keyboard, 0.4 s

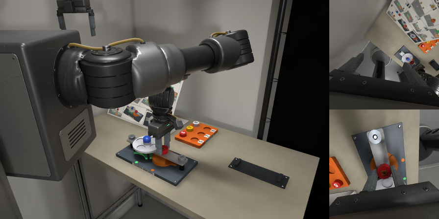R -17 512 750, 0 100 0, -59 0 -80, 37. L -339 116 972, 0 100 0, 99 0 -17, 110. Base. Camera 586, -1 42 91, 100 2 0

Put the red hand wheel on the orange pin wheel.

R> z17
